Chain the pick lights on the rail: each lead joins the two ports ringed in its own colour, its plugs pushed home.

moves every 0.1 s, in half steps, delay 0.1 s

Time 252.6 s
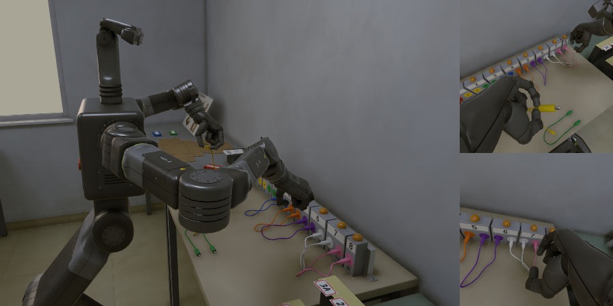C518 R546614483500595532600500498012t518527606i517566608m506543574r490540566l478539559e489568396 L483586535490587452404479481000t516462606i523448607m506455563r490457556l478459551e446556629

L605492539492432521500e526480476
L601532549491432518500
L568560562490432517500
L519578574487434513500
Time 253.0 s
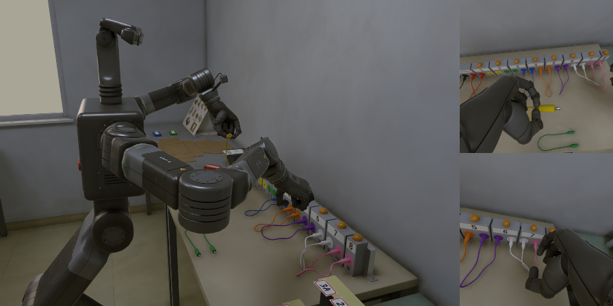C518 R546614483500595532600500498012t518527606i517566608m506543574r490540566l478539559e489568396 L501581542501584446425465444000t516462606i523448607m506455563r490457556l478459551e451551625

L473588584486436512500t503492496i498507496
L448592590487440511500t502495498i497504498m500500499
L443592594486444508500t502496498
L456592597487446506500t502495498m500500501
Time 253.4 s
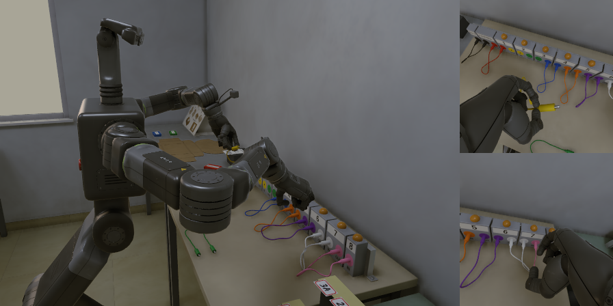C518 R546614483500595532600500498012t518527606i517566608m506543574r490540566l478539559e489568396 L500598557518580442458453422000t516462606i520448608m506455563r490457556l478459551e442560632

L468592600485448505500m500500501e404544540
L486594601485450505500e408536533
L502592602486452503500l500500501
L520590598487454502500
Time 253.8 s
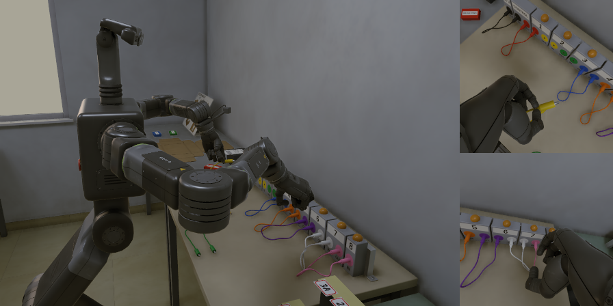C518 R546614483500595532600500498012t518527606i517566608m506543574r490540566l478539559e489568395 L494616576535575444489444418000t517463607i519447608m506455563r490457556l478459551e423569641

L537592594487456502500t502493497i501505497
L554592586488458500500t502492496i502506496
L566592577489462498500i502507496l500500499
L573588560492470498500t502491495i501508495e537534485
